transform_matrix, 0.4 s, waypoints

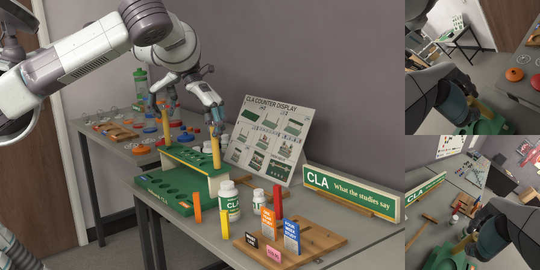R 705 -93 268, 0 0 -100, 23 -97 0, 23, tips 22 35 153, 33 76 154, 9 80 155. L 606 262 266, 0 1 -100, 97 -25 0, 23, tips 22 -35 153, 34 -78 154, 8 -80 154. Base. Camera 269 -1640 744, 24 93 -29, 96 -28 -10
right matrix: 0.974 0.228 -0.002 0.705 0.228 -0.974 -0.002 -0.093 -0.002 0.002 -1.000 0.268; gripper: 0.023; thumb: 0.022 0.035 0.153; index: 0.033 0.076 0.154; middle: 0.009 0.080 0.155
left matrix: 0.251 0.968 0.001 0.606 0.968 -0.251 0.009 0.262 0.009 -0.002 -1.000 0.266; gripper: 0.023; thumb: 0.022 -0.035 0.153; index: 0.034 -0.078 0.154; middle: 0.008 -0.080 0.154
base: 0.000 0.000 0.000

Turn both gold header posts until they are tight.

right matrix: 0.464 0.886 0.003 0.702 0.886 -0.464 0.003 -0.094 0.004 0.002 -1.000 0.269; gripper: 0.033; thumb: 0.022 0.032 0.153; index: 0.033 0.085 0.154; middle: 0.009 0.085 0.155
left matrix: -0.582 0.813 0.001 0.606 0.813 0.582 0.006 0.262 0.004 0.004 -1.000 0.267; gripper: 0.034; thumb: 0.021 -0.030 0.153; index: 0.034 -0.085 0.155; middle: 0.009 -0.085 0.154
